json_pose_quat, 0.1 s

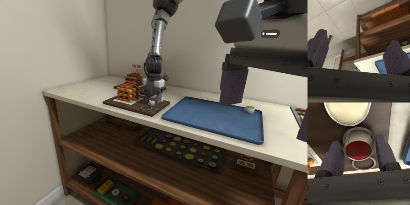R 302 -406 47, 0 0 -100, -58 81 0, 53. L 461 229 265, 0 0 -100, 0 -100 0, 94. Base. Camera 680 353 346, -42 -84 -35, -90 44 4
{"right": {"position": [0.302, -0.406, 0.047], "rotation": [0.000, 0.306, -0.952, 0.001], "gripper": 0.053}, "left": {"position": [0.461, 0.229, 0.265], "rotation": [0.000, 1.000, 0.000, 0.000], "gripper": 0.094}, "base": [0.000, 0.000, 0.000]}

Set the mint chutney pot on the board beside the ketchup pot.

{"right": {"position": [0.302, -0.406, 0.057], "rotation": [0.001, 0.305, -0.952, 0.001]}}
